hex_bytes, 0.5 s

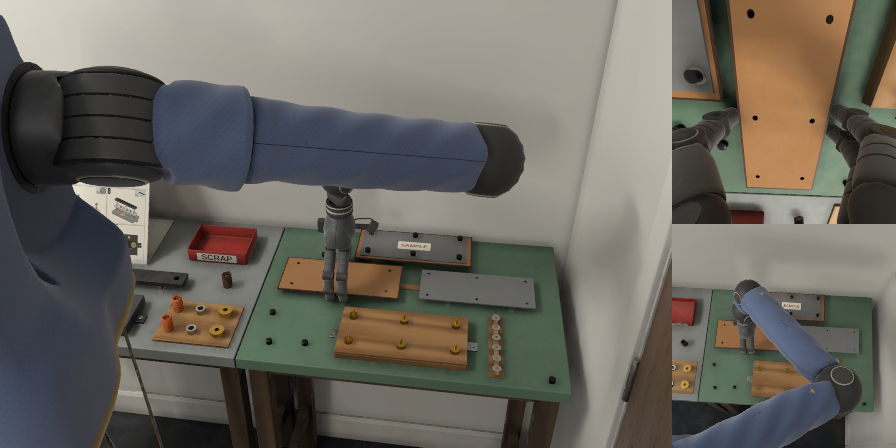R -18 1066 1312, 0 100 0, -17 0 -99, 117, tips 0 -70 177, 15 69 178, -15 69 178. Base. Camera 1909, -2 57 82, 100 3 0

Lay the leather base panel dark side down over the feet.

7FF7FE7738008008005678008618118007AC80F8007B980C800800800
